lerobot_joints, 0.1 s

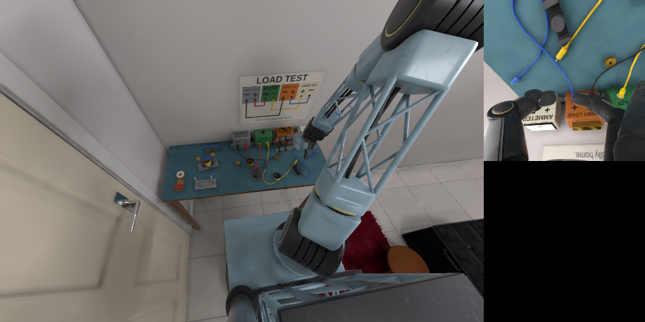R joints 37 30 12 134 12 -4 -114, 568 -222 895, 35 -8 -93, 26 96 1, 26, tips 0 -26 158, 30 125 157, 0 24 160, -30 125 157. Torso joints 520. Camera 12 195 1664, 55 -9 -83, -15 -99 0
{"j1.pos": 37.0, "j2.pos": 29.5, "j3.pos": 12.2, "j4.pos": 133.9, "j5.pos": 12.2, "j6.pos": -3.7, "j7.pos": -114.4, "grip.pos": 17, "thumb_x.pos": 0.0, "thumb_y.pos": -26.1, "thumb_z.pos": 158.3, "index_x.pos": 30.3, "index_y.pos": 124.6, "index_z.pos": 157.1, "middle_x.pos": 0.0, "middle_y.pos": 23.6, "middle_z.pos": 160.2, "ring_x.pos": -30.3, "ring_y.pos": 124.7, "ring_z.pos": 157.0, "t1.pos": 520.3}

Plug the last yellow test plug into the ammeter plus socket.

{"j1.pos": 31.9, "j2.pos": 30.0, "j3.pos": 5.2, "j4.pos": 128.8, "j5.pos": 14.8, "j6.pos": 11.8, "j7.pos": -111.7, "grip.pos": 17, "thumb_x.pos": 0.0, "thumb_y.pos": -26.0, "thumb_z.pos": 158.3, "index_x.pos": 30.3, "index_y.pos": 125.3, "index_z.pos": 156.9, "middle_x.pos": 0.0, "middle_y.pos": 23.4, "middle_z.pos": 160.1, "ring_x.pos": -30.3, "ring_y.pos": 124.6, "ring_z.pos": 157.0, "t1.pos": 520.2}
